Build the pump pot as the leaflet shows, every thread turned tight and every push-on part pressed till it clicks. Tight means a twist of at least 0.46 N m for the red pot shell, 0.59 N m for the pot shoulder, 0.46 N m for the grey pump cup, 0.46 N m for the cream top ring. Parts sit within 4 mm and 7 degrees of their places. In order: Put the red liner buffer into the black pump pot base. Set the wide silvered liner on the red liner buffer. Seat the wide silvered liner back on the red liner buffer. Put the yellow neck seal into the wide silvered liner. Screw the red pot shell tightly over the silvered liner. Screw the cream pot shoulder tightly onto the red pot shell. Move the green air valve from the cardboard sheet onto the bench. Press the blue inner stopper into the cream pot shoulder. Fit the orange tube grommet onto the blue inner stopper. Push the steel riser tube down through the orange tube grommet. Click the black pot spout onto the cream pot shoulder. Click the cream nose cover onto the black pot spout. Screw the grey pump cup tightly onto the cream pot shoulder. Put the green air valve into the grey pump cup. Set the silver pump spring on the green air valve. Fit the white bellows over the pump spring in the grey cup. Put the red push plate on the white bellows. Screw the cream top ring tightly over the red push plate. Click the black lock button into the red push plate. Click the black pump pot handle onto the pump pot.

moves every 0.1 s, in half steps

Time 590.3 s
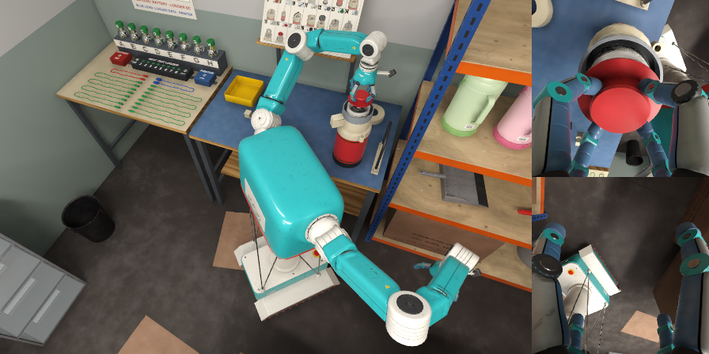C555 R620789339501600500422501437126t500428624i572500623m500573623r427500623e563711300 L574719496500600500560500420051t500533623i533500623m500468623r468500623e516691540

L498512502m501524490
L497512504m502524490
L497512504m502524490
L498512502m502524490
L498512502m502524490
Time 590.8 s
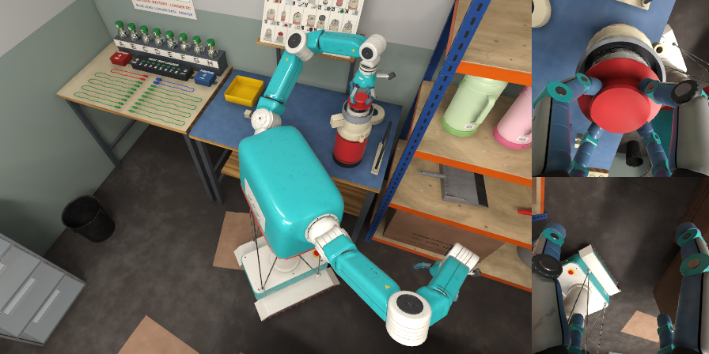C555 R620789339501600500422501437126t500428624i572500623m500573623r427500623e563711300 L574722496500600500560500420051t500533623i533500623m500468623r468500623e516692541

L498512502m502524490
L498512502m502524490
L498512502m502524491
L497510504m502524491
L497510504m502524490
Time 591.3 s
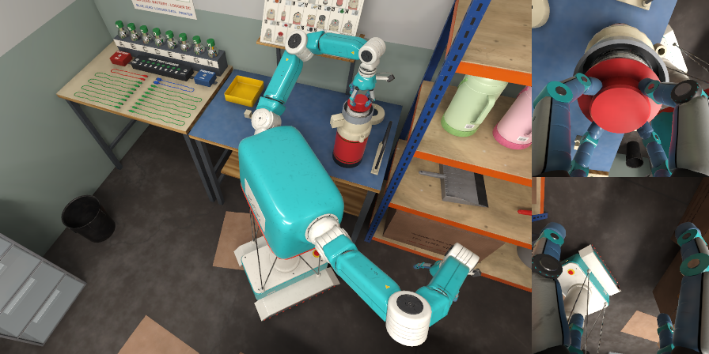C555 R620789339501600500422501437126t500428624i572500623m500573623r427500623e563711300 L574725496500600500560500420051t500533623i533500623m500468623r468500623e516693542

L498510502m502524490
L498510502m502524490
L498508502m502524491
L496508501m502524491
L496508501m502524491
